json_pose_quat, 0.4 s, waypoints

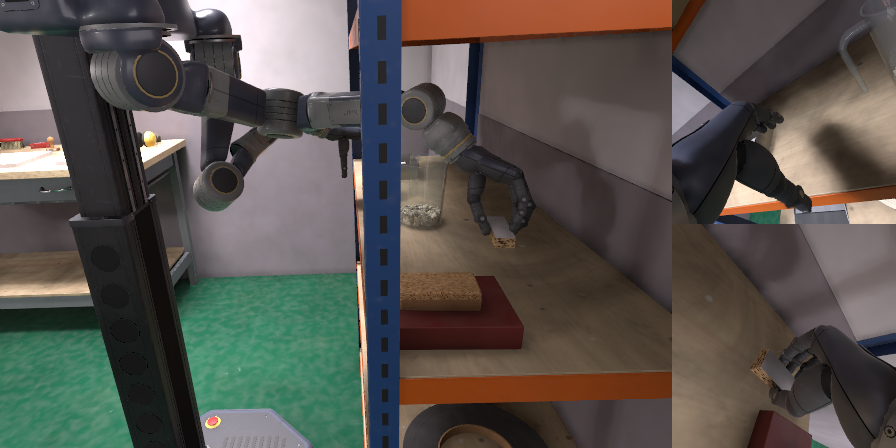R 629 -198 94, 5 -31 -95, 100 -5 7, 25, tips 15 27 124, 21 67 125, 4 67 125, -13 62 121, -27 64 109. L 424 293 89, 33 9 -94, -91 -24 -34, 96, tips 15 12 123, 21 -106 124, 4 -106 125, -13 -107 122, -28 -104 102. Camera 384 -884 376, -3 93 -36, 100 2 -5
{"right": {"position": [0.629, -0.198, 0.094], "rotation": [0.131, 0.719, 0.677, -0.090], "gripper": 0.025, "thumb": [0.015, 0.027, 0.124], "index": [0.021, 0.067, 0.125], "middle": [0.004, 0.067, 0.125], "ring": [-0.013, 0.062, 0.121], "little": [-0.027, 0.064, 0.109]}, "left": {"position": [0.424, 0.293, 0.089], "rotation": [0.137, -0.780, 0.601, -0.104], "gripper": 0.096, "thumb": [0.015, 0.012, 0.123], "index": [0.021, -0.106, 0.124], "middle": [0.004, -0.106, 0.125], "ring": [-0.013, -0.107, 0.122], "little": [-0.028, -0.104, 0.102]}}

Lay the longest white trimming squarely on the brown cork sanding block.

{"right": {"position": [0.597, -0.232, 0.100], "rotation": [0.110, 0.837, 0.523, -0.116], "gripper": 0.010, "thumb": [0.015, 0.041, 0.120], "index": [0.021, 0.057, 0.123], "middle": [0.004, 0.062, 0.124], "ring": [-0.013, 0.061, 0.121]}}
